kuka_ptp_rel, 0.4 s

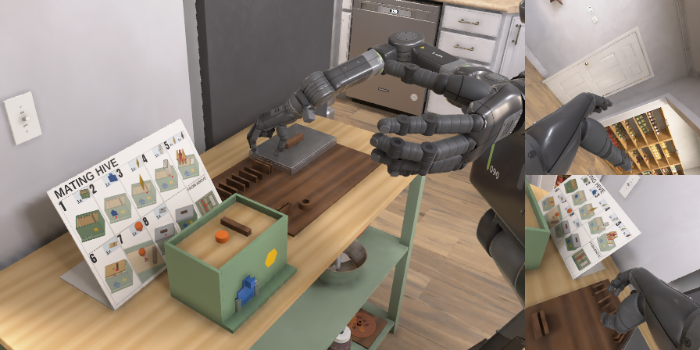R joints 97 79 -105 108 52 -52 54, 492 -433 171, 12 -7 -99, 97 -18 13, 40, tips 15 19 124, 24 75 125, 6 74 125, -10 40 66, -21 39 59. L joints 6 125 27 118 -130 56 4, 466 348 669, 93 -32 16, -34 -92 16, 96, tips 15 12 123, 21 -106 124, 4 -106 125, -13 -107 122, -28 -104 102. Torso joints 369. Camera 655 825 889, -10 -84 -53, -99 12 0

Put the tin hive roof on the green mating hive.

R: PTP_REL {A1 -4.04, A2 9.86, A3 0.53, A4 -2.44, A5 -2.06, A6 6.30, A7 4.77}
R: GRIP(39.9)
